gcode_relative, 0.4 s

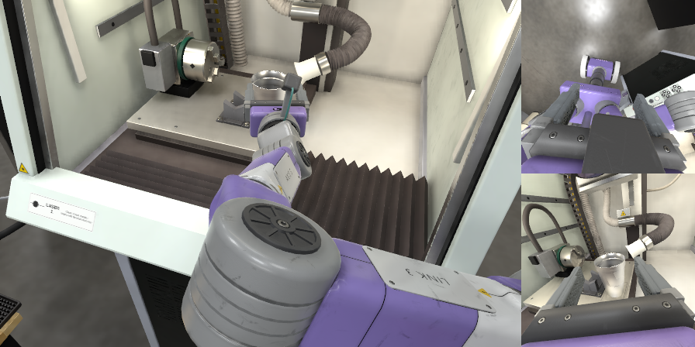R 57 -730 151, -42 -90 -3, -91 42 1, 85. L 357 -65 352, 0 0 -100, 0 -100 0, 94. Camera 378 -165 516, -35 -66 -67, -90 44 3

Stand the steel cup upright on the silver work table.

M2
